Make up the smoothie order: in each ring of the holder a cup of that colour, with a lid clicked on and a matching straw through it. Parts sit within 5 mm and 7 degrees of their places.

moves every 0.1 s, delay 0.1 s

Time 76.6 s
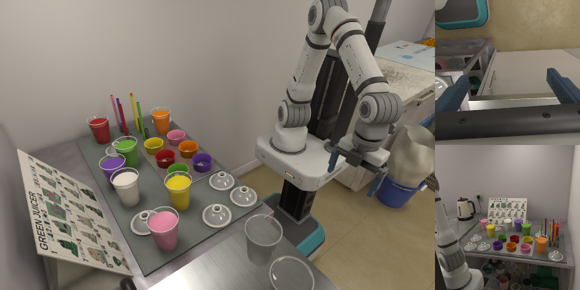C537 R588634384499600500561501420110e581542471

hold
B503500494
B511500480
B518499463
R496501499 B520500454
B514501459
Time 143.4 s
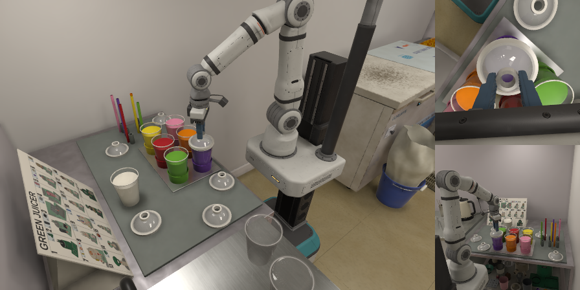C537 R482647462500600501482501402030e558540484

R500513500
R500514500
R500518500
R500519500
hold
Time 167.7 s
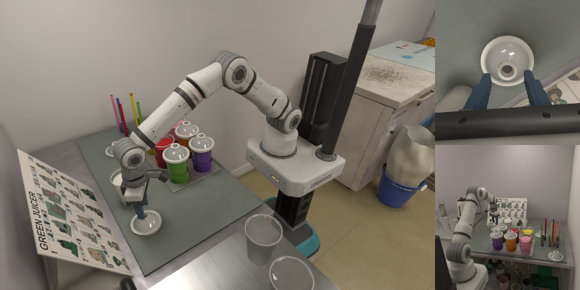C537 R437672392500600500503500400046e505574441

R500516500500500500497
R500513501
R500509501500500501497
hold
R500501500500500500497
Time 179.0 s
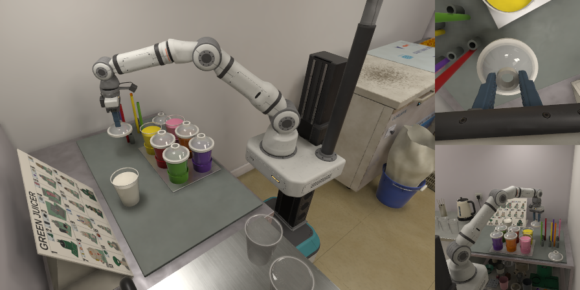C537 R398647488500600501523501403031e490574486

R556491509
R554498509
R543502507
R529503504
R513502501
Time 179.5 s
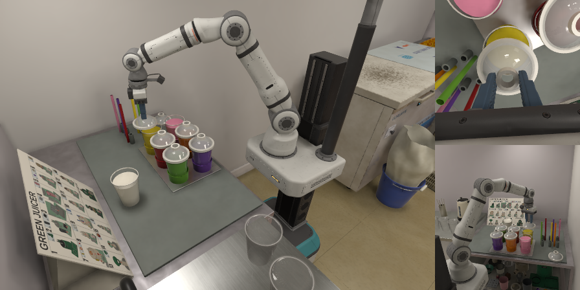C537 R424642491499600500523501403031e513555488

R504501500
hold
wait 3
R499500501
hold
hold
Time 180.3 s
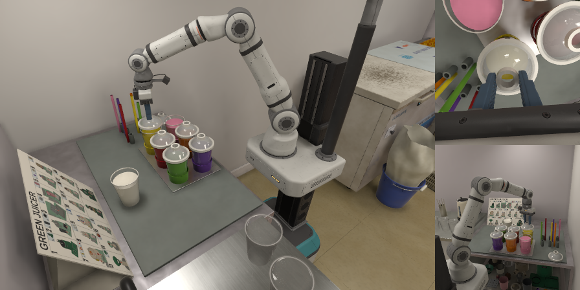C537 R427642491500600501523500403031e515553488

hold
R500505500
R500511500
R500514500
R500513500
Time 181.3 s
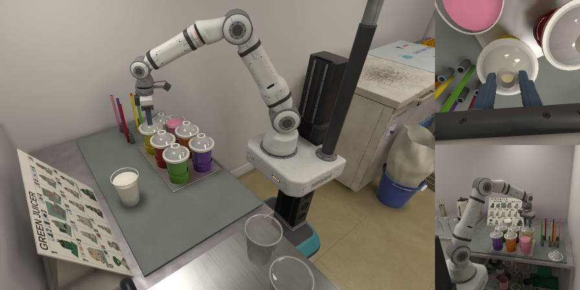C537 R427649491499600500524501403031e513554488

hold
hold
R500514500
R501505500
R501500500
R501496500
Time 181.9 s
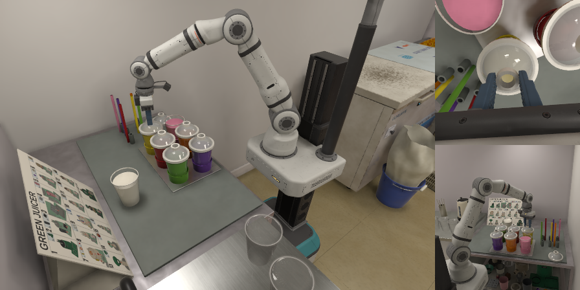C537 R427649491499600500524501403031e513554488

hold
R500496500
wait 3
R501499500
R500501500500500500515
R500501500
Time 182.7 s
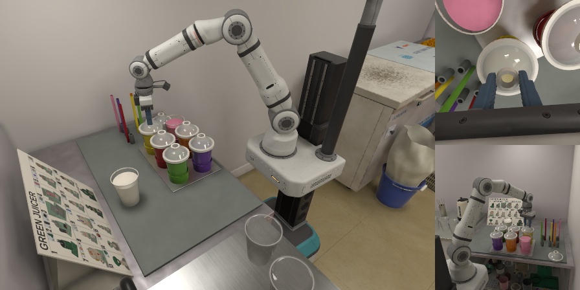C537 R427649491500600500523500403031e513554488

hold
hold
hold
hold
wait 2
R501493500
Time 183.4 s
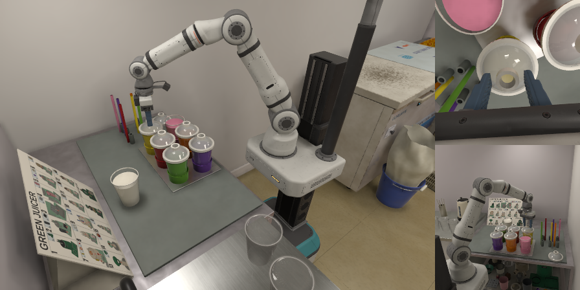C537 R427649491500600500523500403046e513555488

R501485501
R500479507
R498480515
R496489529
R496500541
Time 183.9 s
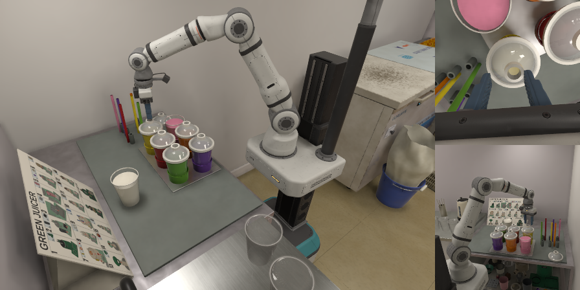C537 R427642495500600500523500403046e515553489

R496511549
R496518551
R497523550
R498525549
R499526548
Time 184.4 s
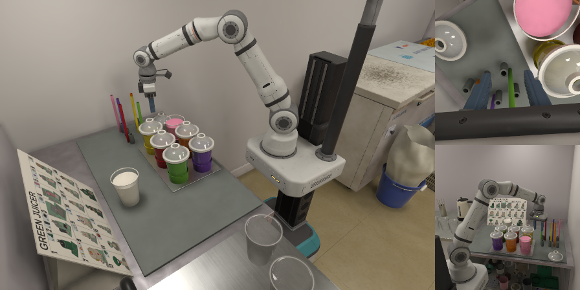C537 R426649520501600500523500403046e511557498

R498527548
R498528547
R498529547
R499528545
R499526543
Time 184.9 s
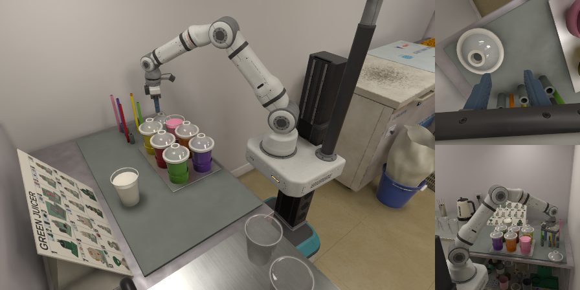C537 R426663544501600500524500403046e504564510

R499520533
R499513522
R500506509
R500502503
hold
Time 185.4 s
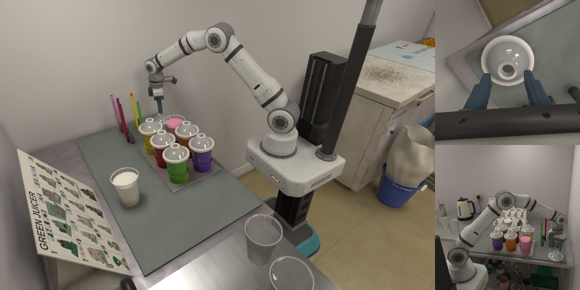C537 R426671556501600500524500403046e500571519

hold
R500505500500500500497
R500511500500500500496
R500516500
R500517500500500500497
R501514500
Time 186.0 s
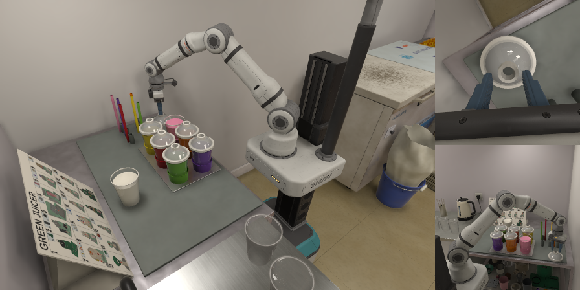C537 R426675556501600500524500403042e499572519

R501509500500500500497
hold
R500501500500500500497
hold
R500500500500500500497
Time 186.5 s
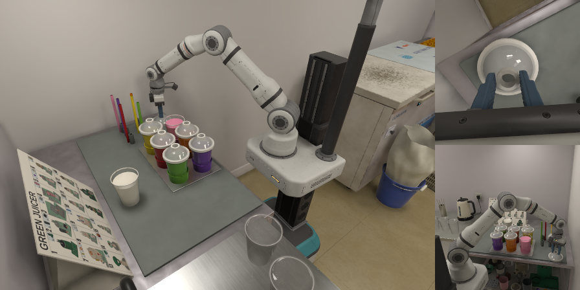C537 R426679556501600500524500403033e498574520

hold
R500500500500500500497
R500498500
R500492499
R501483498
R504470491
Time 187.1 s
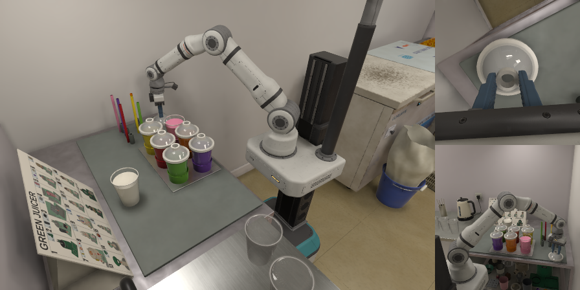C537 R426678556501600500524500403030e498574520

R508460484
R513456476
R516457472
R518459468
R519461466
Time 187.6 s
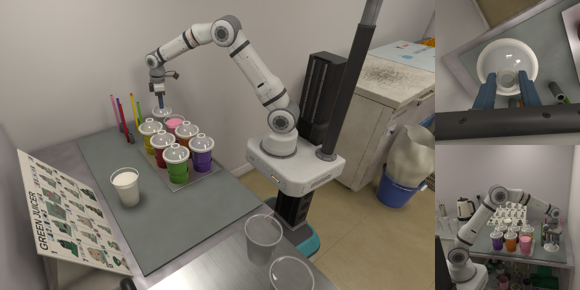C537 R430659547500600500524500403030e507562512

R521465462
R522471460
R523482456
R525492454
R526498453
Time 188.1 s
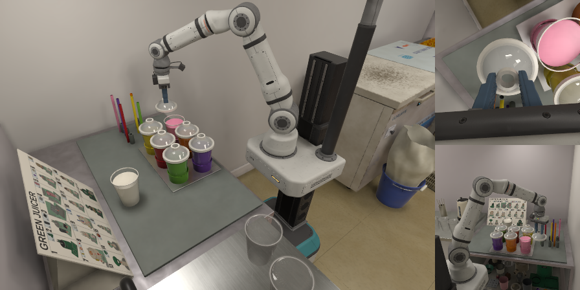C537 R440643528500600501524501403030e522550500

R524499456
R518499467
R512499479
R506500490
hold
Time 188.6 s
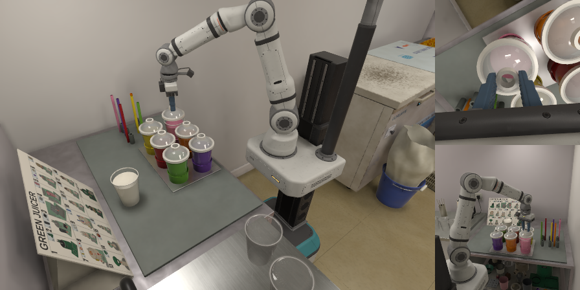C537 R450643508500600501523501403030e533545492

hold
hold
R500499500
R500500500
R500505500
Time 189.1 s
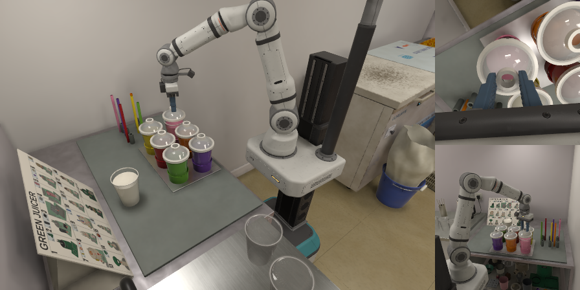C537 R450643507501600500523500403030e533545492

R500511500
R500513500
R500513500
R500513500
R500513500
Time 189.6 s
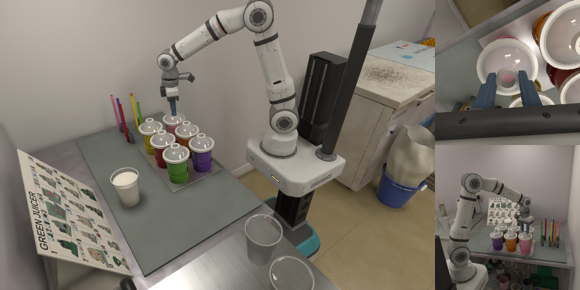C537 R450648507501600500524500403030e531546492

R500515500
R500520500
R500521500
hold
hold
R500513500
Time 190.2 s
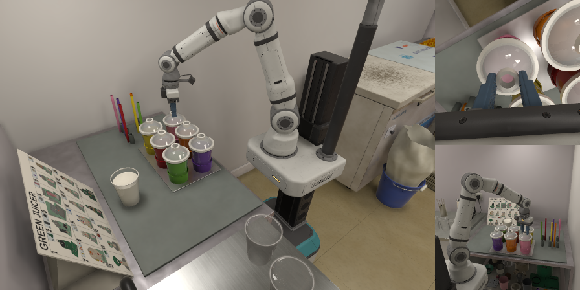C537 R450649507499600500524501403030e530546493

R500505500
R500500500
R500496500
hold
hold
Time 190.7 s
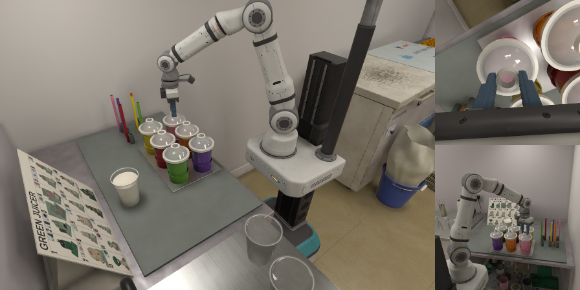C537 R450649507501600500524500403030e531546493

R501496500
hold
hold
R500500500
R500502500500500500516
hold
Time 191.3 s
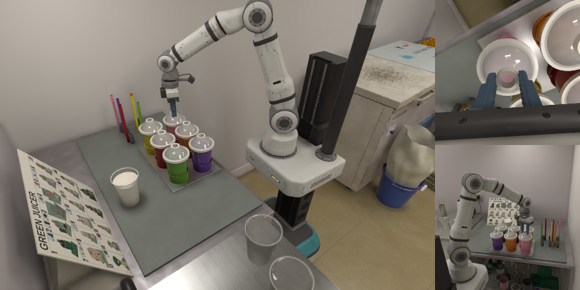C537 R450649507501600500524500403030e531546493

hold
hold
R500501500
hold
hold
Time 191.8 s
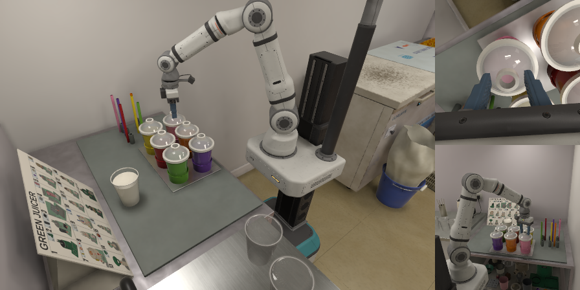C537 R450649507501600500524500403046e531546493

hold
R500493500
R499484500
R493474501
R484469502500500500481
R469471504
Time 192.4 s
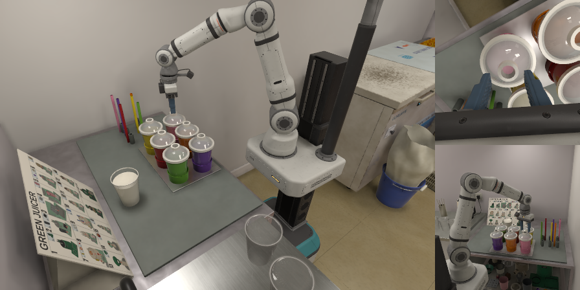C537 R449642508501600500524500403046e532545492

R457476506
R449484507
R447489507
R448495506
R451498506
